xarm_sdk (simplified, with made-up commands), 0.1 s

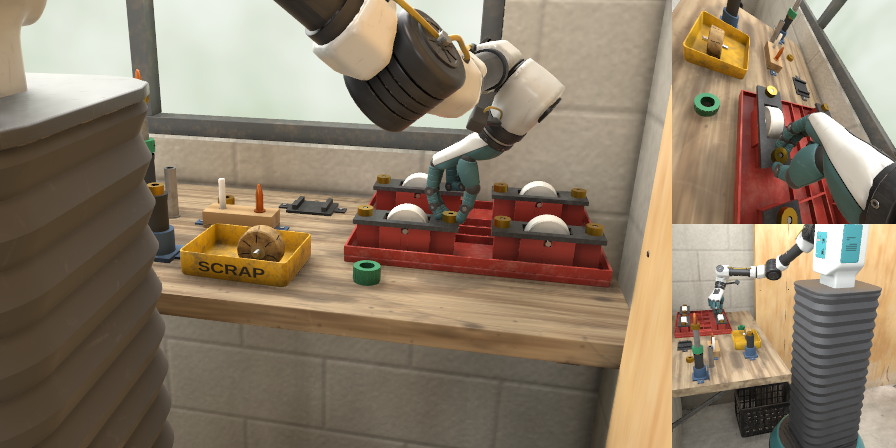R 444 -492 80, 0 0 -100, 60 80 0, 18, tips 15 30 124, 24 63 125, 7 63 125, -10 40 64, -21 39 58. Base. Camera -547 -434 406, 93 12 -34, 13 -99 1
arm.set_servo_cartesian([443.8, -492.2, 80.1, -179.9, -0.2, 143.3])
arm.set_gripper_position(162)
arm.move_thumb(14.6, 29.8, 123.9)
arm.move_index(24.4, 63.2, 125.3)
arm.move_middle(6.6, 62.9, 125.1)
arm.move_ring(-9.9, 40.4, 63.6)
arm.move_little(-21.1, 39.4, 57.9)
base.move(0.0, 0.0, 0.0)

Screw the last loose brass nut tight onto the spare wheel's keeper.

arm.set_servo_cartesian([443.5, -492.9, 80.2, -179.8, 0.2, 125.8])
arm.set_gripper_position(29)
arm.move_thumb(16.0, 43.7, 120.1)
arm.move_index(22.3, 55.3, 122.6)
arm.move_middle(5.5, 55.9, 122.4)
arm.move_ring(-9.9, 40.4, 60.6)
arm.move_little(-20.5, 39.8, 56.0)
base.move(-0.1, 0.0, 0.0)
